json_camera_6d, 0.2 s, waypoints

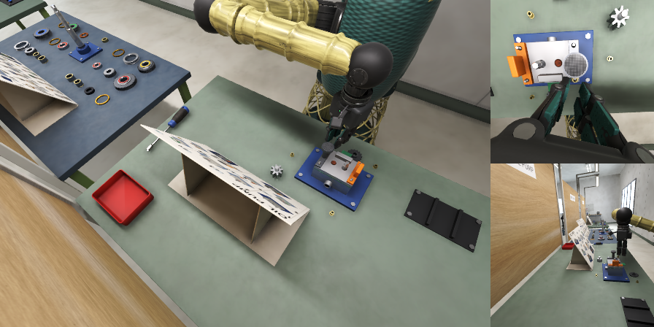R 265 -76 664, 8 52 85, -55 -69 47, 19. Base. Camera 674, -8 -52 -85
{"arm": {"position": [0.265, -0.076, 0.664], "rotation": [-0.832, 0.505, -0.230, -0.550, -0.690, 0.470], "gripper": 0.019}, "base": [0.000, 0.000, 0.000]}

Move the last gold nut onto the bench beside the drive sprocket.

{"arm": {"position": [0.267, -0.066, 0.677], "rotation": [-0.876, 0.444, -0.188, -0.475, -0.732, 0.489], "gripper": 0.019}, "base": [0.000, 0.000, 0.000]}
